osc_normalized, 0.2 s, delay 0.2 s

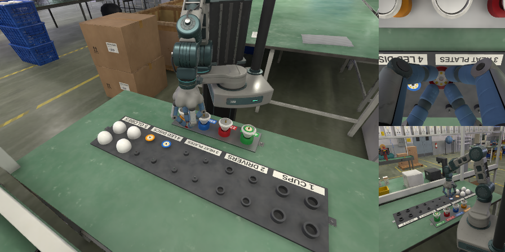R 368 -245 110, 1 -1 -100, 97 22 0, 20, tips 0 -21 156, 19 0 155, 0 18 156, -19 0 155. Base. Camera 926 -265 575, -75 3 -66, 7 100 -3

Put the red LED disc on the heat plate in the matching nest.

[-0.069, 0.297, 0.009, 0.000, 0.000, 0.000, 0.94, 0.000, 0.000, 0.000, 0.000, 0.000, 0.000, 0.000, 0.000, 0.000, 0.000, 0.000, 0.000, 0.000, 0.000, 0.000]
